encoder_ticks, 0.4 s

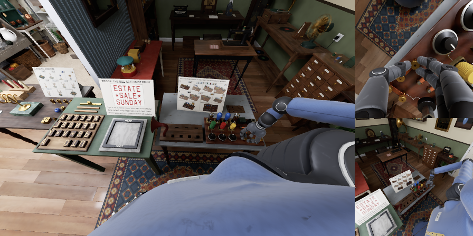R joints 97 105 -132 122 -60 -20 85, 306 -648 70, 0 0 -100, 95 31 0, 12, tips 0 -18 177, 15 17 178, -15 16 178. Torso joints 849. Base. Head -20 54. Camera 119 -36 878, 55 -19 -81, -34 -94 -1
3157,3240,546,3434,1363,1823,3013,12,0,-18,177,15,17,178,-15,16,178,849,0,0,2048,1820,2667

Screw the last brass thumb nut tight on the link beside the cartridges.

3185,3244,529,3436,1346,1820,3520,0,0,-11,174,15,13,176,-15,11,177,848,0,0,2048,1820,2667
